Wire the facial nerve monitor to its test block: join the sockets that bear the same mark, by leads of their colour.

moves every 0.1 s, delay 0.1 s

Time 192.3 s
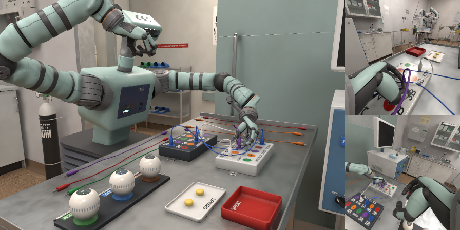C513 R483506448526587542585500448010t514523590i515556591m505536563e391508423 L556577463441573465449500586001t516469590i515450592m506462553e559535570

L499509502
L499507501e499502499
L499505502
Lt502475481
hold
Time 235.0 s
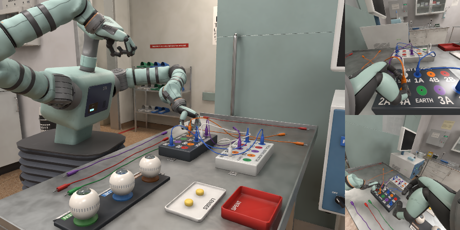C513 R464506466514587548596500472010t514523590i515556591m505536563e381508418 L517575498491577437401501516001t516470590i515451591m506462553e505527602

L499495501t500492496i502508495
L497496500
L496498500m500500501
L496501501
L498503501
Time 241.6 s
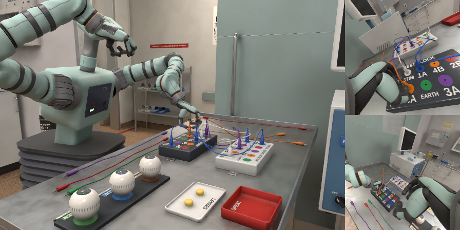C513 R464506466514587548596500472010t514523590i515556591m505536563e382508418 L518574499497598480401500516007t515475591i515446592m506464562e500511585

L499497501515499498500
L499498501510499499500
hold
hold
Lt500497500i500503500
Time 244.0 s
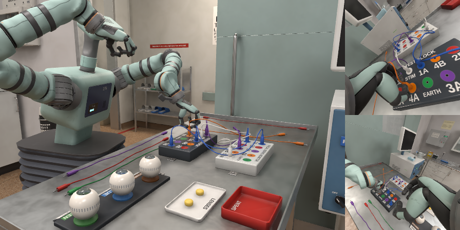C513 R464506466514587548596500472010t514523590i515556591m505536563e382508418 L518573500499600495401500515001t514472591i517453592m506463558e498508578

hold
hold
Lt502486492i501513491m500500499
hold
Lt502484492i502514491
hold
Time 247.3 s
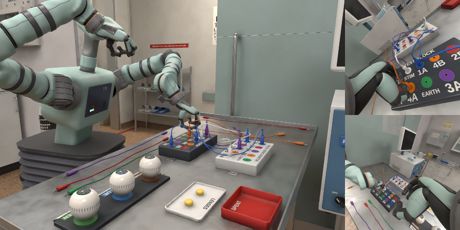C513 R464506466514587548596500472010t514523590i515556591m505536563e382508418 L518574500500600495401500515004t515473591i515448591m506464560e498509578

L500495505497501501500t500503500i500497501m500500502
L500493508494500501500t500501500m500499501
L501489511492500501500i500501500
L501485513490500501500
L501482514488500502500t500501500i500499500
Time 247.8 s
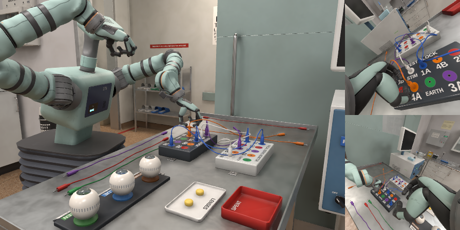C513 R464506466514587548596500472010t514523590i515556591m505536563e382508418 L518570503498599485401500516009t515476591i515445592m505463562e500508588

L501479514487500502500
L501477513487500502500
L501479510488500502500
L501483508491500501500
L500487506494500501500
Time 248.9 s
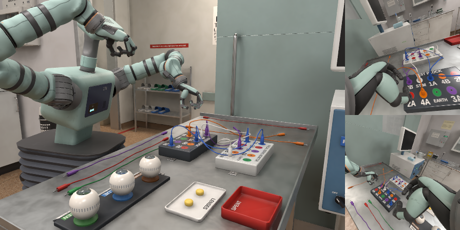C513 R464506466514587548596500472010t514523590i515556591m505536563e381508418 L519557509493590457401500516010t515477591i515444592m505463562e500508606

B509504490
R500499502 L500499502 B522510474
B535516459
B545520448
B550522443
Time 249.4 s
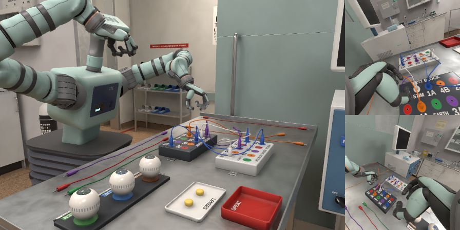C513 R469506460520587546592500461010t514523590i515556591m505536563e383508421 L529557497489590458404501527010t515477591i515444592m505463562e522508595

L501499500 B548522445
B542519452
B531514464
B516507480
hold
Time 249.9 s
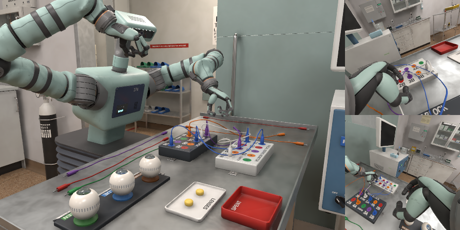C513 R477507451526587542585500447010t514523590i515556591m505536563e382508427 L541557477482590461409500542010t515477591i515444592m505463562e548507576

hold
hold
hold
hold
hold
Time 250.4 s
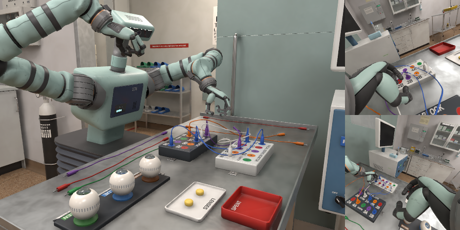C513 R475506451526587542585500447010t514523590i515556591m505536563e383508426 L540557477482590461409500542010t515477591i515444592m505463562e548508576

hold
hold
hold
hold
L506499505502502499500
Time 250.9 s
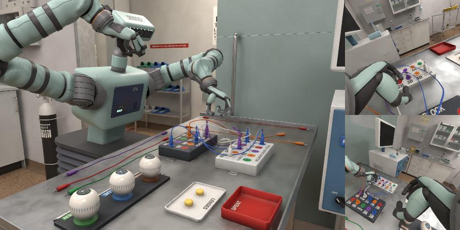C513 R475506451526587542585500447010t514523590i515556591m505536563e383508427 L540557478482590461409500542010t515477591i515444592m505463562e548508576

L512498509505504498500
L518497513508506496500
L523497517510508494500
L527497519511510493500
L530497521511510493500
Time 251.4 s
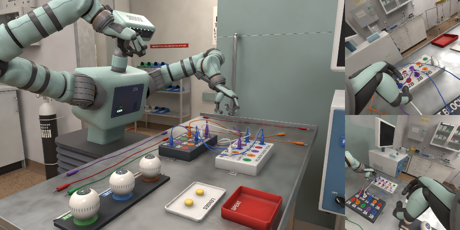C513 R475506451526587542585500447010t514523590i515556591m505536563e383508427 L551556485486596478416501554010t515477591i515444592m505463562e549507582

L531497522511510492500
L532498523512511491500
L532498523511511491500
L532498523511510490500
L533498524510510489500
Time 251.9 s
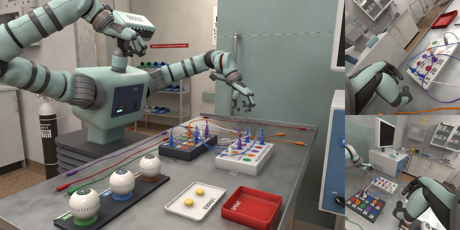C513 R475506451526587542585500447010t514523590i515556591m505536563e383508427 L571556499502600502429500571010t515477591i515444592m505463562e549509589

L534498525510510490500
L535498525510510489500
L535500526509511489500
L535502526508511488500
L535505526508510488500e500506513
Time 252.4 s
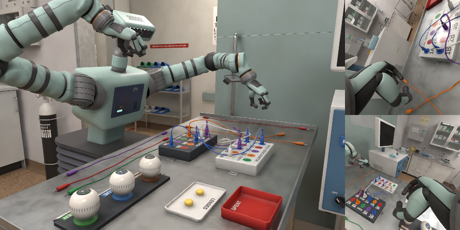C513 R475506451526587542585500447010t514523590i515556591m505536563e383508427 L592557513525596516445500584010t515477591i515444592m505463562e550513597

L534510526508510488500
L534516526507510487500
L532523525506510487500
L529528523505509488500
L523529518504507491500
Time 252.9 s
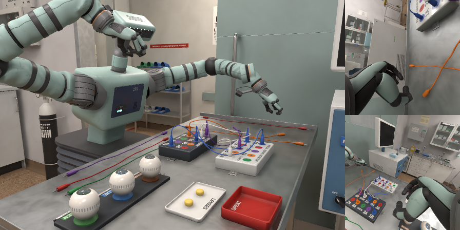C513 R475506451526587542585500447010t514523590i515556591m505536563e383508427 L610567525547586520460500592010t515477591i515444592m505463562e550520604

L515526513503505494500
L509520508502504495500
L505514505
L502507503500501499500
hold
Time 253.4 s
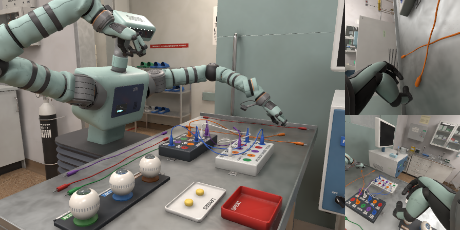C513 R475506451526587542585500447010t514523590i515556591m505536563e383508427 L615578529554582520466500594010t515477591i515444592m505463562e551526606

hold
hold
hold
L499498500
L498498499
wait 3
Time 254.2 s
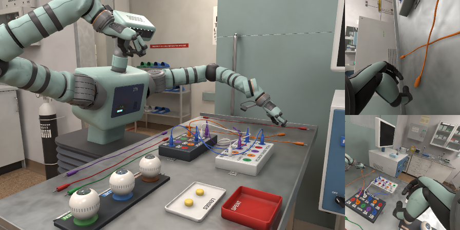C513 R475506451526587542585500447010t514523590i515556591m505536563e383508427 L615578529554582520466500594010t515477591i515444592m505463562e551526606

L500502501501500497500
L500506501502501494500
L500510500503501491500
L501514500504501489500
L501517500503501489500
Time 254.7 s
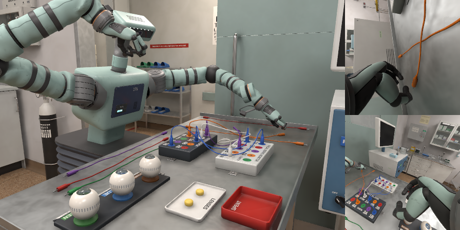C513 R475506451526587542585500447010t514523590i515556591m505536563e383508427 L616583528566572523468500595010t515477591i515444592m505463562e552530606

L500516500502501492500
L499512501502501495500
L499508501
L499504501
hold
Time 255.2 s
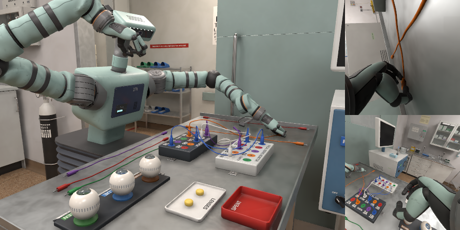C513 R475506451526587542585500447010t514523590i515556591m505536563e383508427 L617588528571567523469500595010t514477590i515444592m505463562e552535605

hold
Li500501499
Lt500496499i500504498m500500499
Lt501493497i501507497m500500497
Lt501490496i501509496
Lt502490496i502508496m500500497
Lt502488495i502510495m500500497
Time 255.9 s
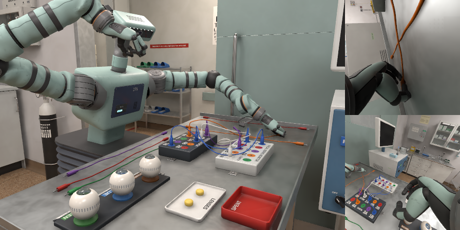C513 R475506451526587542585500447010t514523590i515556591m505536563e383508427 L617589528570567523469500595002t515471588i515450589m505463560e552535605

Lt501493497i501507497
Lt501495498i501506498m500500497
L500499500t501496498
Lt501494498i501507498m500500498
Lt501492497i501508497m500500498
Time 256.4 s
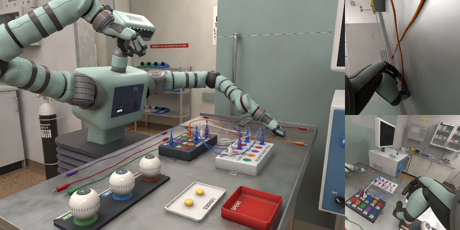C513 R475506451526587542585500447010t514523590i515556591m505536563e383508427 L617589528570567523468500595001t515470589i516450590m505463555e552535605

L499498501t501489495i501511495m500500498
L499490500499498503500t501487493i502512493m500499498e500491498
L499479497497497506500t502488493e500484496
L496470493496495509500t501492496i502508496m500499499
L492465488495493512500t501494497i500506496
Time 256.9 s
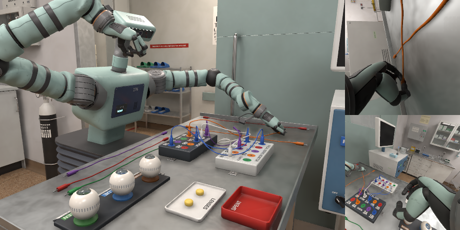C513 R476506451526587542585500447010t514523590i515556591m505536563e383508427 L616583527565572524465501594001t515470589i517451591m505462553e552529604

L489465482494493515500
L487466477493493516500
L485468474492492515500
L484470472492492515500
L483472471491492515500t501492497i501508496
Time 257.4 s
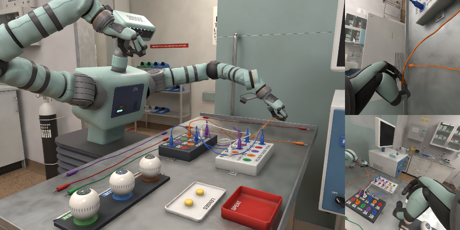C513 R475506451526587542585500447010t514523590i515556591m505536563e383508427 L608565513536591520451500587001t515470589i516450591m505462552e552520593

L483475471491492515500
L482478470490492514500
L481480469490492513500
L481482468489492513500e497494474
L480486468489492513500t501492496i501509495e496495476
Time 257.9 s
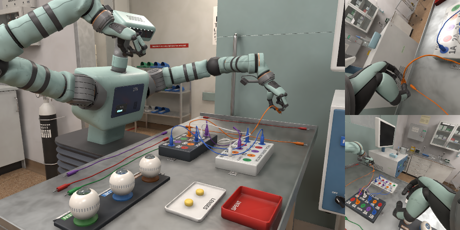C513 R475506451526587542585500447010t514523590i515556591m505536563e383508427 L597554495508600506438500578001t515470590i516450591m505462552e551516580

L479489467489493513500t501490495i501511494e496498476
L479491466488492513500t501492496i501509495
L479493466487492512500t501490495i502511494
L478495465487492511500t502488494i503512493
L477498465487492511500t502486492i503514491
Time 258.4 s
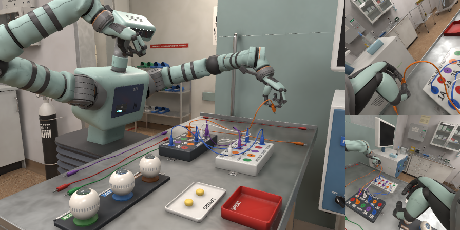C513 R475506451526587542585500447010t514523590i515556591m505536563e383508427 L586550477486598485428500569001t515470590i515450591m505462552e549516568

L477501465486492511500t502484491i503515490
L478505466486492510500t503483489i504517489
L479508467486493510500
L479515469485493510500t502482489
L481522473486492509500t502482489i504517488e498516489
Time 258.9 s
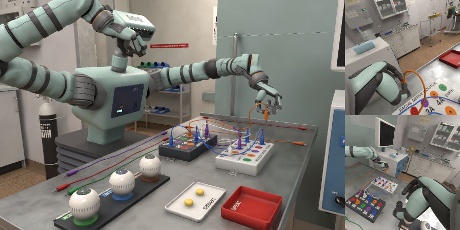C513 R475506451526587542585500447010t514523590i515556591m505536563e383508427 L572554454470585456417500556001t515470590i515451591m505462552e547522560

L486527481488493507500e499516492
L490529489490495505500
L495524495493497504500t502484490i504516490
L498517499496498502500t501488493i503512493
L499508502t500492496i502509495
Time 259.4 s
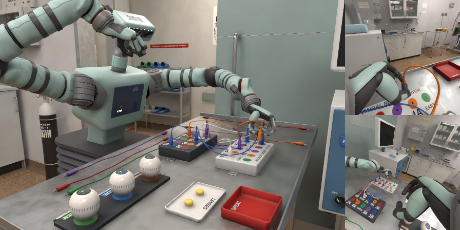C513 R475506451526587542585500447010t514523590i515556591m505536563e383508427 L567567447467574441413500549001t515470590i515451591m505462552e547530558

hold
hold
hold
hold
hold
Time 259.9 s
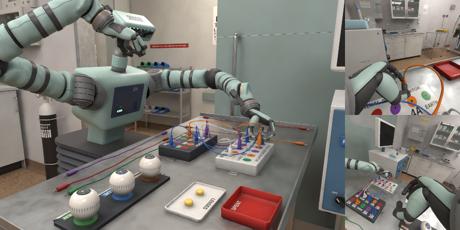C513 R475506451526587542585500447010t514523590i515556591m505536563e383508427 L567568447467573440413500548001t515470590i516451592m505462552e548530558

hold
L500498503
hold
hold
hold
L495500501
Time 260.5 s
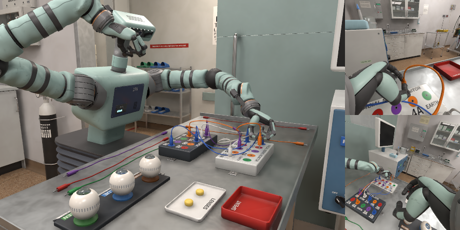C513 R475506451526587542585500447010t514523590i515556591m505536563e383508427 L568568448467573440412500548001t515470590i516451592m505462552e548530558

L491501500501500499500
L488503500502500498500
L486504500502500497500
L488505501502500498500
L492506501501500499500
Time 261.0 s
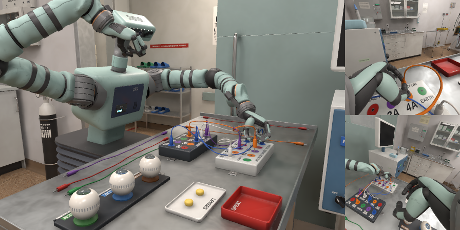C513 R475506451526587542585500447010t514523590i515556591m505536563e383508427 L562571447470576443412502548001t515470590i516451592m505462552e547529558

L496506501
L499505502
L500504502
L499504502
Lt501490495i501510494
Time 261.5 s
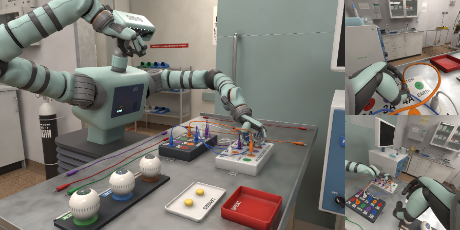C513 R475506451526587542585500447010t514523590i515556591m505536563e383508427 L561574447470576443412502548001t515470590i516451591m505462552e547531557

L499501501t502488494i502512493
Lt502486492i503514491
Lt502485491i504515490
Lt502480488i504519487
L499502501t503477484i505522483
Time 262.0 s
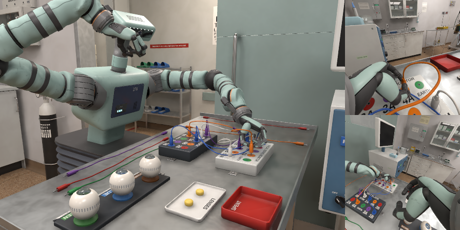C513 R475506451526587542585500447010t514523590i515556591m505536563e383508427 L561574447470576443412502548001t515470590i515450591m505462552e547531557

L499503500t503476483i505522482
hold
Li505523481
hold
hold
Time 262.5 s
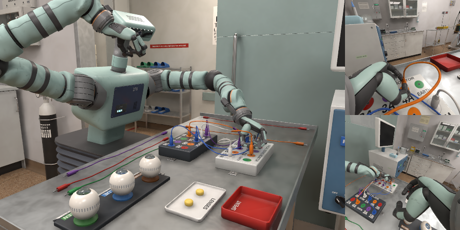C513 R475506451526587542585500447010t514523590i515556591m505536563e383508427 L561575447470576443412502548001t515470590i516450591m505462552e547532557

L499501501
L499502501
L499504501
L499505501
L499507501
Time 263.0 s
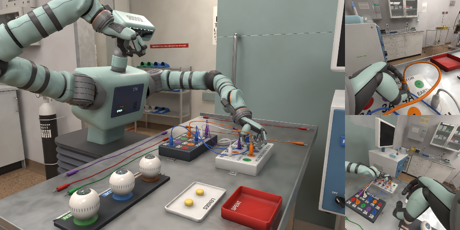C513 R475506451527587542585500447010t514523590i515556591m505536563e383508427 L561576447470576443412502548001t515470591i516450591m505462552e547533557

L499508501
L499509500
L499507500t504476482i505523483
L499507501
hold
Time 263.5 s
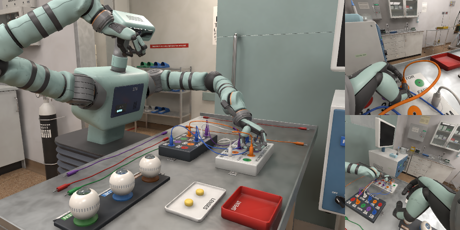C513 R475506451527587542585500447010t514523590i515556591m505536563e383508427 L562577447470576442413503548001t517469590i516450591m505462552e547534557

hold
hold
L499503500i505523483
L499501500t501482488i504518488m500501502
Lt499495496i501506496m500500505
L499500501t498505500i499496500m500502507
